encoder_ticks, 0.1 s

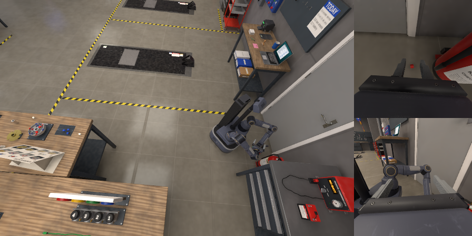R joints 24 18 25 109 53 88 54, 343 -59 695, -31 95 -7, 94 32 9, 110. L joints 38 85 32 99 32 -79 135, 518 295 193, 49 52 -69, 73 -69 0, 38. Torso joints 36. Base. Camera 144 -1309 2279, -37 32 -87, 57 82 6
2327,2258,2336,3285,2656,3050,2658,110,2476,3010,2416,3176,2417,1146,3588,38,36,0,0,2048

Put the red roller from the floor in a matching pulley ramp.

2327,2258,2336,3285,2656,3050,2657,110,2474,3049,2406,3118,2411,1175,3586,38,36,0,0,2048
